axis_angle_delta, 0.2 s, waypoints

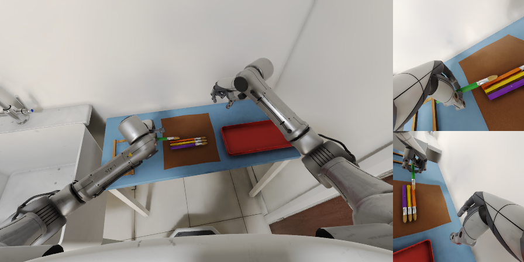R 670 -142 153, 0 0 -100, 63 78 0, 29, tips 13 19 134, 16 82 135, 7 47 80, -11 43 71. L 563 156 50, -9 -14 -99, -98 -16 11, 0, tips 18 -39 122, 19 -62 123, 7 -47 69, -11 -46 61. Base. Head -3 56. Camera 127 -4 754, 56 -3 -83, -5 -100 0

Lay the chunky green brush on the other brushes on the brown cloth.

right position: 0.0 0.0 0.0; gripper: 3.0; thumb: 0.0 0.0 0.0; index: 0.0 0.0 0.0; middle: 0.0 0.0 0.0; ring: 0.0 0.0 0.0
left position: -0.5 -6.3 0.1; rotation: -0.74 -0.65 0.14 3.5; gripper: 0.0; thumb: 0.0 -0.7 -0.3; index: 0.1 0.5 -0.3; middle: 0.0 -0.1 -0.1; ring: 0.0 0.0 0.0
base: 0.0 0.0 0.0
head: 0.1 -0.1
